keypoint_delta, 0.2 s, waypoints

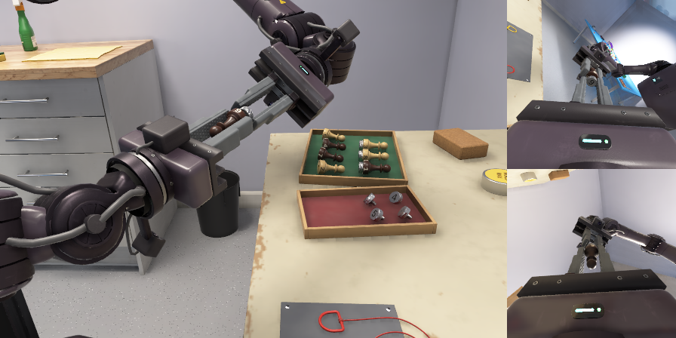R -34 158 462, 63 -15 76, -78 -11 62, 26. L -13 154 490, -61 16 -77, -65 -65 39, 19. Camera 350, -2 43 90, 100 5 0

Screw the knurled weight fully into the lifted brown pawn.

R500501501476506522519494483 L501500500500518504500481496
